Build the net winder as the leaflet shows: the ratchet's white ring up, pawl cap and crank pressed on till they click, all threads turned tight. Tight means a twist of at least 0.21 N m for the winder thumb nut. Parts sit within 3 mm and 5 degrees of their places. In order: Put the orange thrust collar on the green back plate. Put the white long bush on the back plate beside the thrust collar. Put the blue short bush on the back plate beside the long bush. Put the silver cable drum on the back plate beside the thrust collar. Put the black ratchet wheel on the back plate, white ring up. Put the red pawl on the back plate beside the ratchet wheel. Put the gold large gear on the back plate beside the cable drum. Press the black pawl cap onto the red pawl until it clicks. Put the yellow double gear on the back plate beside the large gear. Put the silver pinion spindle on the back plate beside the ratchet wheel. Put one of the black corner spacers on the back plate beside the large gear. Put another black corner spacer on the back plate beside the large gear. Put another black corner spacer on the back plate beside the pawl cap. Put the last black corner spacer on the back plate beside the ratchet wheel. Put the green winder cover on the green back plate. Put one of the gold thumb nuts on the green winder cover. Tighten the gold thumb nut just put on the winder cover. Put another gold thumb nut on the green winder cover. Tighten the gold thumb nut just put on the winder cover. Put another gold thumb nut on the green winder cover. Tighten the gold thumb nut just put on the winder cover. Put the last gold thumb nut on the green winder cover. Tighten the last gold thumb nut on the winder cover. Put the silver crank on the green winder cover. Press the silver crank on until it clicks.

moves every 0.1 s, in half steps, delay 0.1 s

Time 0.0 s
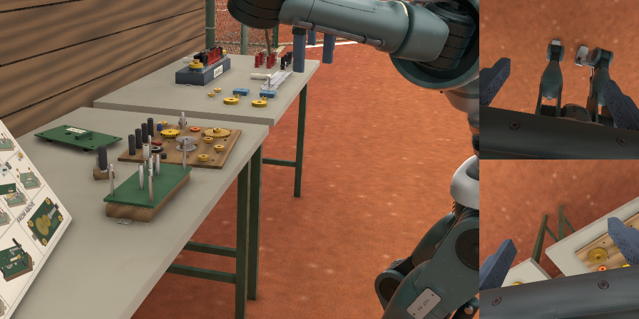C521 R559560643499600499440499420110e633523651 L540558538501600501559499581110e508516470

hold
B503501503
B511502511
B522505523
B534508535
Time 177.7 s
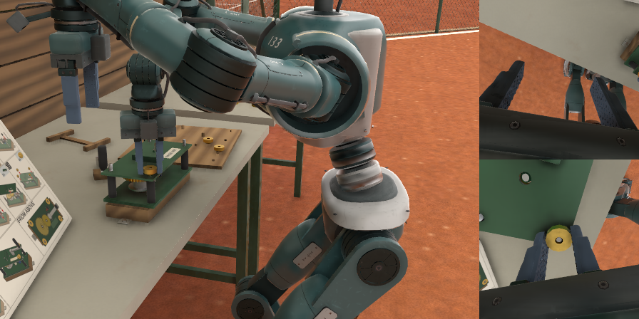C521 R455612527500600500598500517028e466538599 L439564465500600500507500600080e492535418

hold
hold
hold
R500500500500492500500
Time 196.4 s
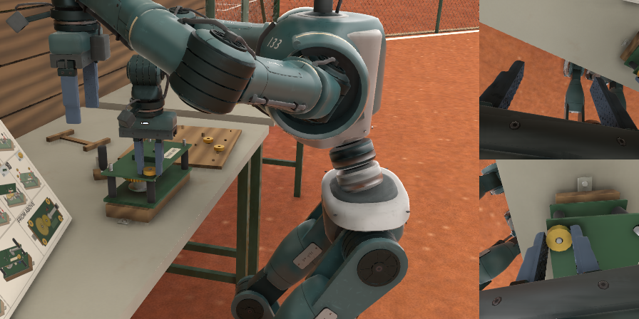C521 R455613527500600500403500524028e465547601 L439564465500600500507500600080e492535418

R503498500501620501500
R503498500501622501500
R503498500500622500500
R503498500500620500500e501484496
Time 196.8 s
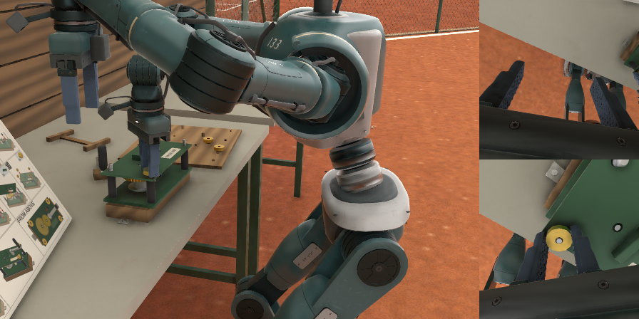C521 R455613527500600500457500590028e465545601 L439564465500600500507500600080e492535418

R503498500501622501500
R503498500501622501500
R503498500500620500500
R503498500500622500500
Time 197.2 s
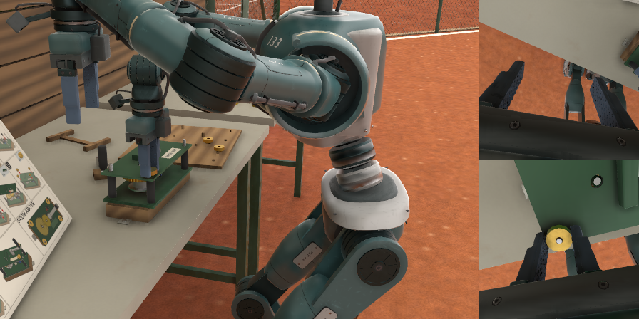C521 R455613527500600500543500590028e465542600 L439564465500600500507500600080e492535418

R503498500500620500500
R503498500500622500500
R501498499500594500500
R501498499500550500500
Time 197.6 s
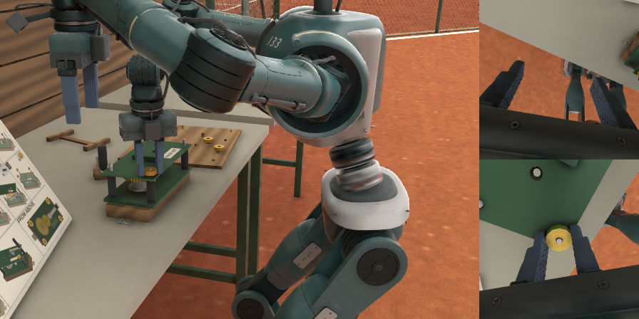C521 R455613527501600500597499526028e465540600 L439564465500600500507500600080e492535418

hold
hold
hold
R501498499501498501510
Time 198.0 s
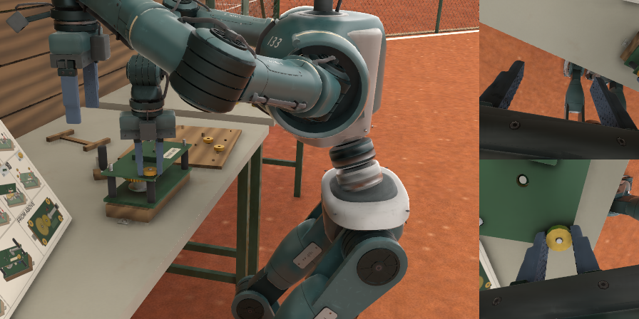C521 R455613527501600500599499514028e466540600 L439564465500600500507500600080e492535418

hold
hold
hold
R499500501500476500500
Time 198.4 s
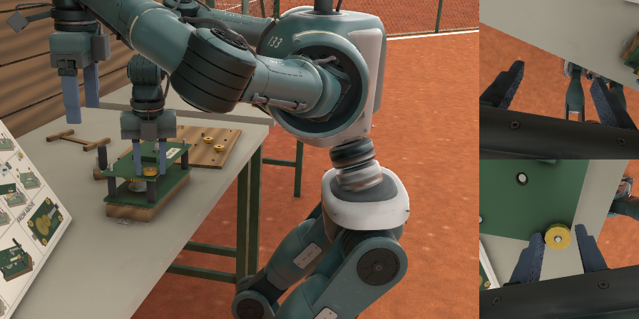C521 R456613527500600500599500514038e466539599 L439564465500600500507500600080e492535418

R500500500499436499500
R501500501499404499500
R500500500500394500500
R500500500500392500500
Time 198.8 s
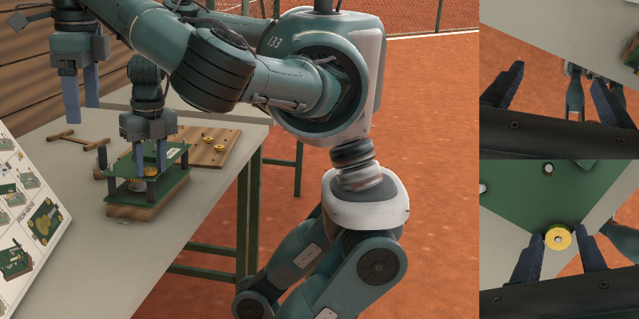C521 R456613527500600500580500560038e465541600 L439564465500600500507500600080e492535418

R500500500500394500500
R500500500500394500500
R500500500500392500500
R500500500501392499500
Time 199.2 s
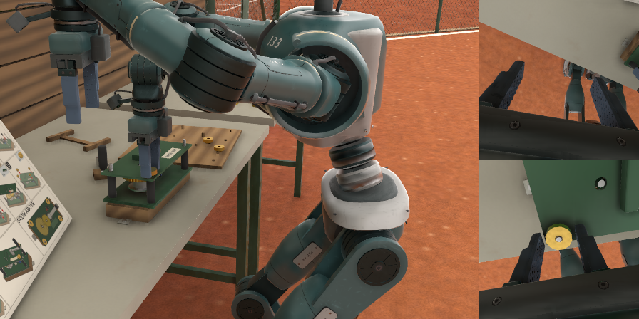C521 R456613527500600500515500599038e465543601 L439564465500600500507500600080e492535418

R500500500501392499500
R500500500499392499500
R500500500499392499500
R500500500500394500500
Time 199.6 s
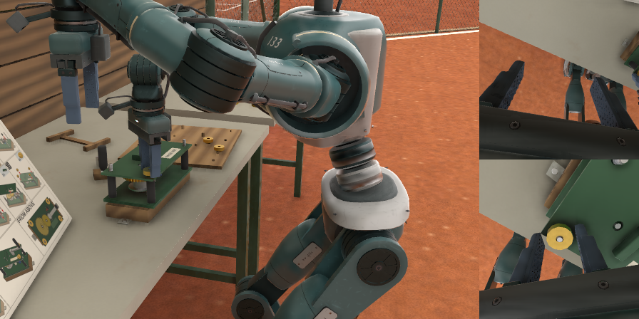C521 R456613527500600500440501580038e465546601 L439564465500600500507500600080e492535418

R500500500500392500500
R500500500500392500500e500500500
R500500500500392500500
R501500499500416500481
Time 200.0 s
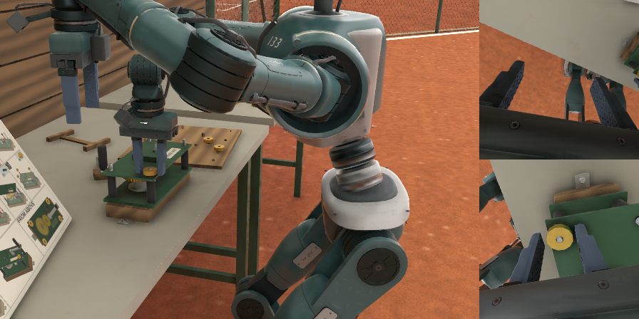C521 R456613527500600500401500514038e465547601 L439564465500600500507500600080e492535418

R500500500501458499500
hold
hold
hold
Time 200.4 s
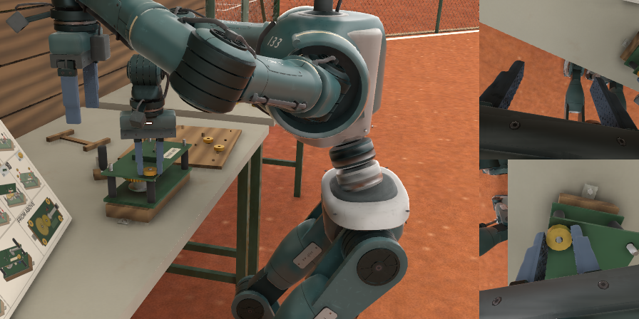C521 R455613527500600500401500486028e465547601 L439564465500600500507500600080e492535418

hold
R501500499500524500500
R501500499500566500500
R501500499499598501500
R503500500499608501500
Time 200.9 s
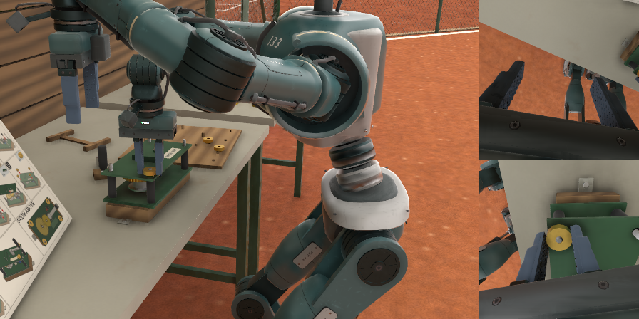C521 R455613527500600500401500517028e465547601 L439564465500600500507500600080e492535418

R503500500499610501500
R503500500500608500500
R503500500500608500500e501488496
R503500500500610500500
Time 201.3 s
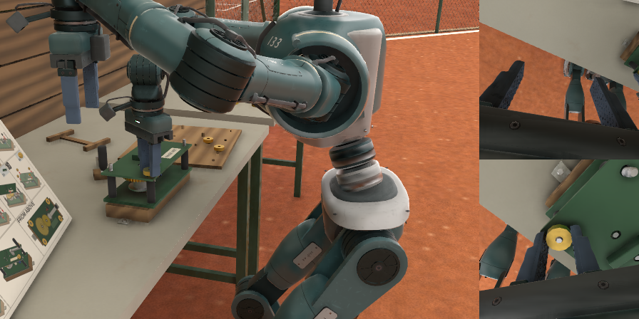C521 R455613527500600500444500583028e465546601 L439564465500600500507500600080e492535418

R503500500500610500500
R503500500501610501500
R503500500501610501500
R503500500500608500500
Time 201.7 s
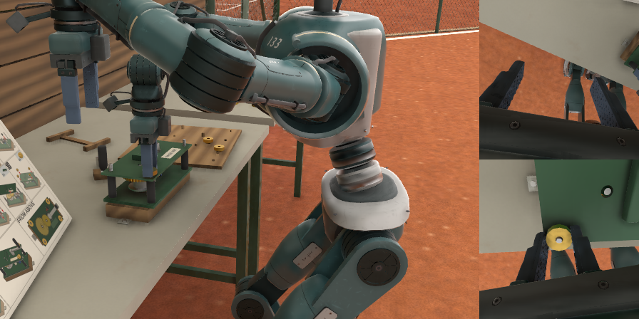C521 R455613527500600500521500598028e465544601 L439564465500600500507500600080e492535418

R503500500500584500500
R503500500500544500500
R501500499500514500500
hold
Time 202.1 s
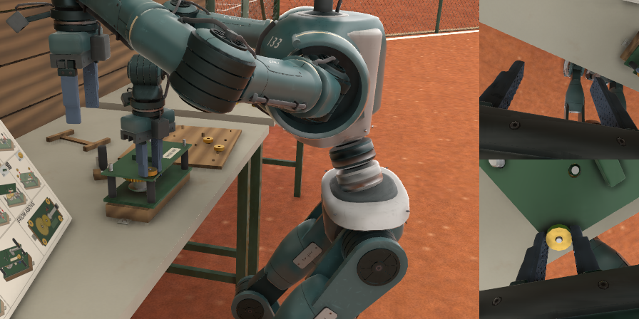C521 R455613527500600500563500578028e465542600 L439564465500600500507500600080e492535418

hold
R503500500500526500500e501490499
R503500500500548500500
R503500500500538500500
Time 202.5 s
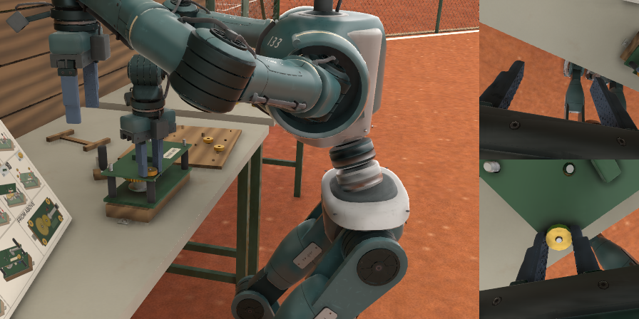C521 R455613527500600500572500570028e465542600 L439564465500600500507500600080e492535418

R500500500
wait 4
R499502504
hold
hold
R497502503501502499510
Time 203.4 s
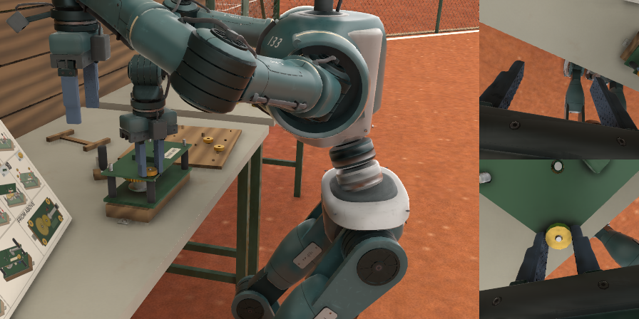C521 R456613527500600500579500561028e465541600 L439564465500600500507500600080e492535418

R497502503501502499507
R499500501500502500500
hold
R501490501500498500500
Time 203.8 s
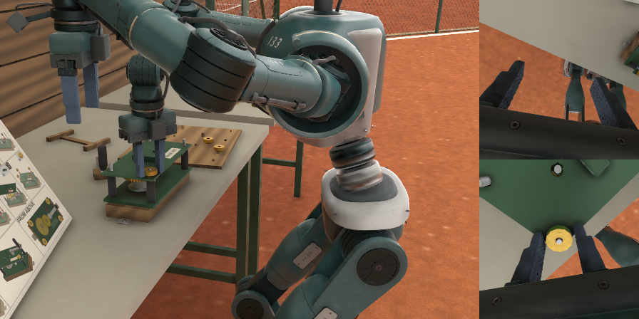C521 R455613528500600500580500561035e465541600 L439564465500600500507500600080e492535418

R503474506500492500500
R508466529500478500506
R520472564500458500500
R529482592500442500500
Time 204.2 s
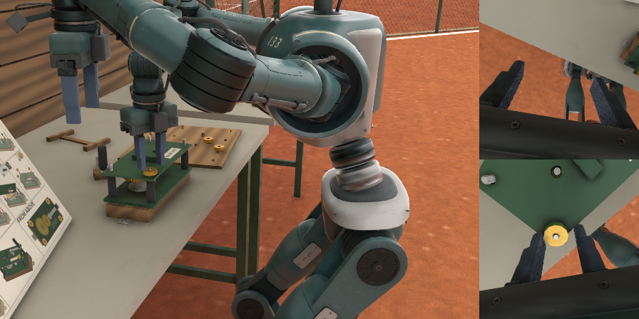C521 R456609530500600500575500566037e466539603 L439564465500600500507500600080e492535418

R532492603500432500500
R533498606500430500500
R534500608501432499500
R536500609501432499500
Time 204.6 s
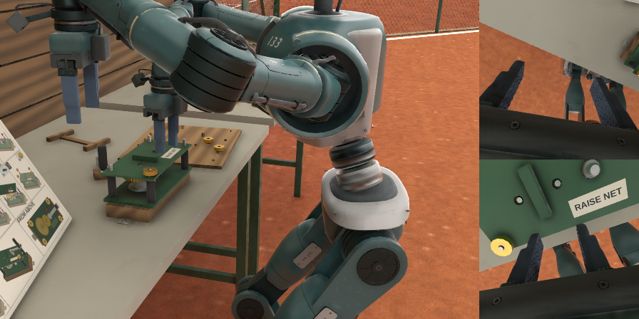C521 R463606551499600499537501593041e472538625 L439564465500600500507500600080e492535418

R536500609501430499500
R534500605501430499500
R534500608501430499500e586510596
R534500608501432499500e597512590
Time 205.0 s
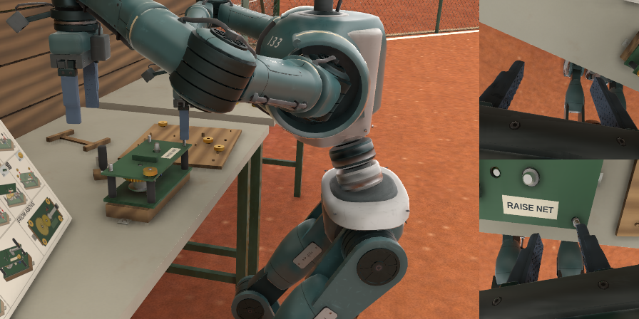C521 R471606573500600499487501599041e485541647 L439564465500600500507500600080e492535418

R535502606500430500500e611522586
R534502608500430500500e622528577
R534500608501430499500
R534502608501430499500
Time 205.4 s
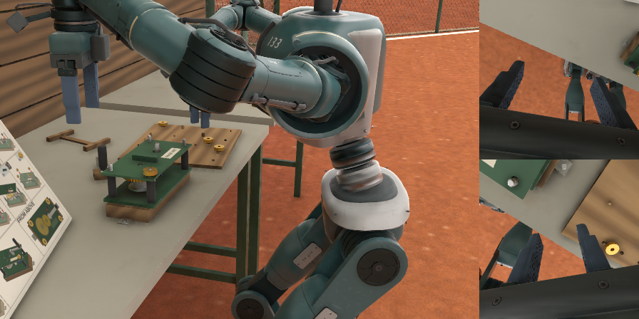C521 R479606596500600499440501580041e510545665 L439564465500600500507500600080e492535418

R534508608501430499500
R532526601501430499500
R529552589501430499500
R521574568500432500500
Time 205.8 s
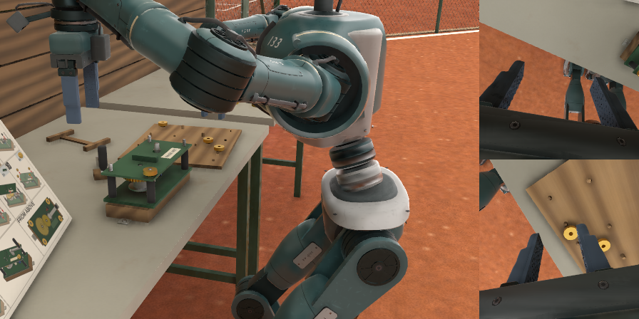C521 R486609618500600499409500541041e538553673 L439564465500600500507500600080e492535418

R513588545500434500500
R507580525501446501500
R503562511501460501500
R500536503501476501500
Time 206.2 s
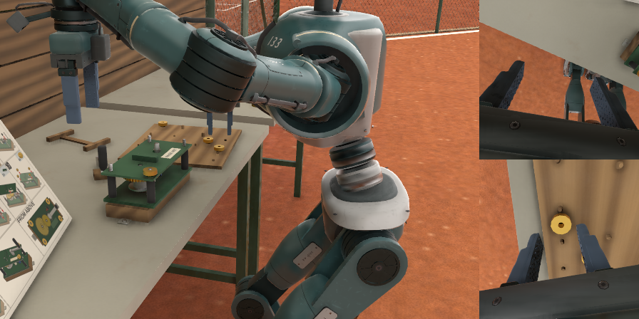C521 R490626629500600499400500497041e550556672 L439564465500600500507500600080e492535418

R500516500500490500500
hold
R500498500500500500500
R499498499
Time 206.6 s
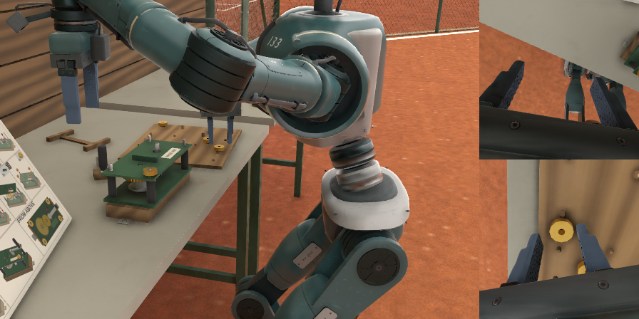C521 R490630629500600500401500486041e549556672 L439564465500600500507500600080e492535418

R497506500
R496516499500498500500
R496522499501496499500
R497522500
